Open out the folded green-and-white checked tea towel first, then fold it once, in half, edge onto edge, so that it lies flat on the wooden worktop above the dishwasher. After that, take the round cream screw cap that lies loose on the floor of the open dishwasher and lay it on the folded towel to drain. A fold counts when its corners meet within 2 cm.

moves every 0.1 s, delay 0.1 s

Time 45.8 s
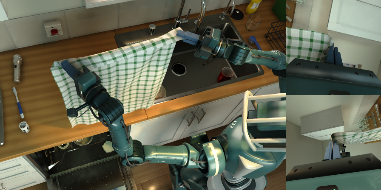C561 R542674404403491524491600503002e660713405 L452681372430500571500400500002e509753324

R494522522500504499500 L493522522498500498500
R492523526500504499500 L492524526499500498500
R491526529500504499500 L490527529499500498500e498509496
R491528530500504498500 L490528530e498509496
R491529531500504498500 L490528531499500499500e499508497
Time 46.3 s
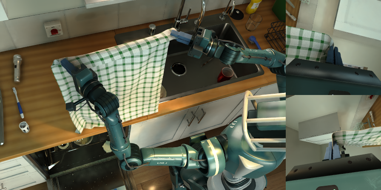C561 R539686415405493530494600502002e660717410 L448693383431504572497400503002e508759322

R490529532499504498500 L490530532499500499500e499509499
R490531533499504498500 L489531533499500499500
R490531533500504499500 L489532533498500499500
R490531533500503499500 L490531532499499499500
R490531533500503499500e491516509 L490531532499499499500
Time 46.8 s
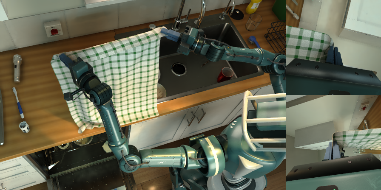C561 R533701432407496537497600501002e656725416 L442709400431507572495400505002e508763323

R490531533500503499500 L490532533499499499500
R490531532500503499500 L490532533
R490532533499503499500 L490533533499499499500
R490532533499503499500 L490533533
R490532532500503499500 L490532532499498499500
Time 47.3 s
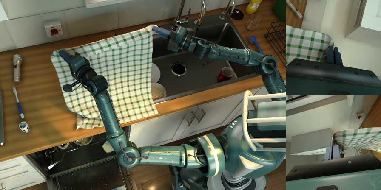C561 R527718449409498541498600501002e650735421 L436725417430509570493400506002e507766328

R491532530500503499500 L491532530
R492533527500503499500 L492532527499499499500
R493532525500503499500 L492533524499499499500
R494532522499502499500 L493533521499499499500
R494533518499502499500 L494533518499499499500e501505512
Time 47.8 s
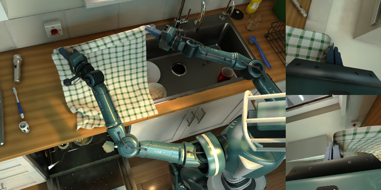C561 R522735464411500546500600500002e643747422 L431742432428512569491401508002e507769338

R496533515500502499500 L495533514498499498500e501504509
R496533511500501498500 L496533511498499498500e501506507
R498533508 L498534508498500498500e500508503
R499531504499501499500 L499532505498500498500
R500520502 L499520501
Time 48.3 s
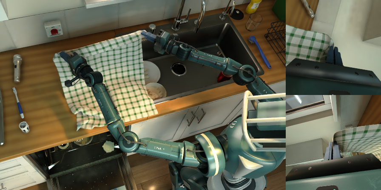C561 R519752471412502548502600499002e638758422 L429760440428516567488401510002e507772342

hold
hold
hold
hold
hold
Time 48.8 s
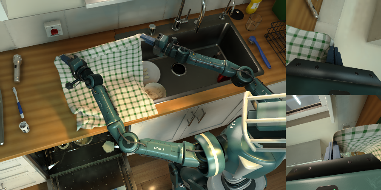C561 R519757472413503548503600498002e638761423 L428765440428517567487401511002e507774342

R500500500
hold
hold
hold
hold
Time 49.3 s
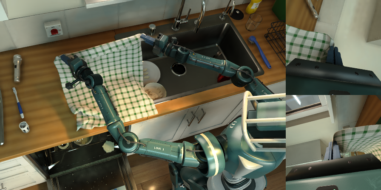C561 R519758472413503548503600499002e638761423 L428765440428517567487401511002e507774342

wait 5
R503483492500499500500 L502483492
R506466483 L505466483501500501500
R509457478501499501500e515468504 L507456477502501502500
R508458477501498501500 L508457477503501502500
R507460479501498501500 L506460478502501502500
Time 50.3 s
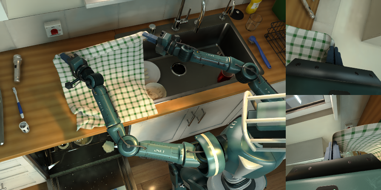C561 R521746466412502547502600499002e642754424 L430753434428515568489401510002e507771337

R507460477501498501500 L507461477502501502500
R508461474501498501500 L507460475502501502500
R509463473501498501500 L508462473
R509465472501498501500 L508464471501500501500
R509467470501497501500 L509465470501501501500
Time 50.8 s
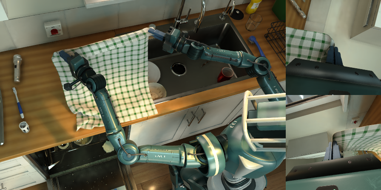C561 R526726453410500544500600500002e648740423 L435733422429510569492401507002e507768330

R510467469500497501500e512477493 L509465469
R510467469500497501500e511477491 L509465469501501500500
R510467470501497501500e510479490 L509466470501501501500
R509469470501497501500e509482490 L508468471501501501500
R508472472500497501500e508484490 L508469473
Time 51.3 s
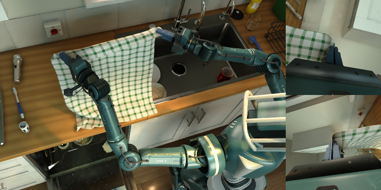C561 R531709438408498539498600501002e654729419 L440715406430508571494400506002e507765324

R508474474500497501500e507486491 L507471474501500500500
R508476477501497501500e507488493 L507473476501500501500
R507478478501497502500e506489493 L506475478501500501500
R507480479501497502500 L506476479502500501500
R507480479500496501500 L506477479
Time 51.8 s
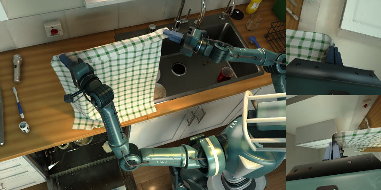C561 R536695424406495534496600502002e658722415 L445700393431506572495400504002e508761323

R507480480500496501500 L506477479501500501500
R506481481501497501500 L505478481
R504488488 L503486488
L501495495501499500500
hold
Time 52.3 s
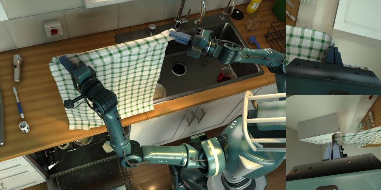C561 R539686415405493529494600502002e660718412 L448690383431504572497400503002e509756325

hold
R500500500
hold
hold
hold
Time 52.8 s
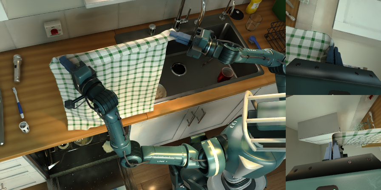C561 R539686415405493529494600502002e660718411 L448690383430504572497400502002e509757325

hold
hold
hold
hold
hold
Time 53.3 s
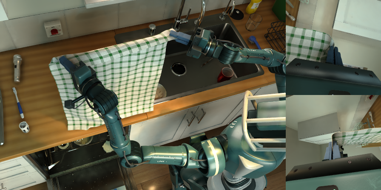C561 R539686415405493529494600502002e660718411 L448690383430504572497400502002e508757325

hold
hold
hold
hold
hold
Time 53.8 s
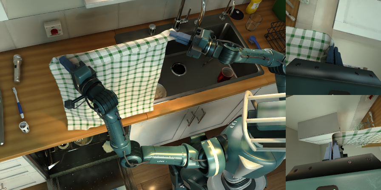C561 R539686415405493529494600502002e660718411 L448690383430504572497400502002e508757325

hold
hold
hold
hold
hold
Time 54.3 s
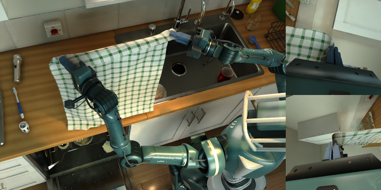C561 R539686415405493529494600502002e660718411 L448690383430504572497400502002e508757325

hold
hold
hold
hold
hold
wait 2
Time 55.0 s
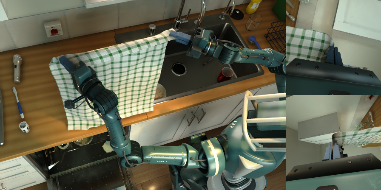C561 R539686415405493529494600502002e660718411 L448690383430504572497400502002e508757325

hold
hold
hold
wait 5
R503489493500498501500 L503492493501500501500
R505478485501496503500 L506485485502500502500
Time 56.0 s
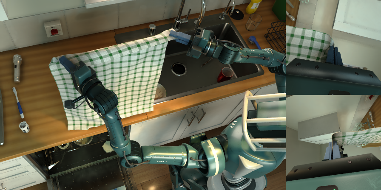C561 R539686415405493529494600502002e660718411 L448690383430504572497400502002e508757325

R507476478501494503500 L508483479502500502500
R508482475501493502500 L508487476e502496491
R509489474500493501500 L509492474e502499487
R509494471500492500500e510495500 L509496470e501503488
R509501470500491500500e511497503 L509502471
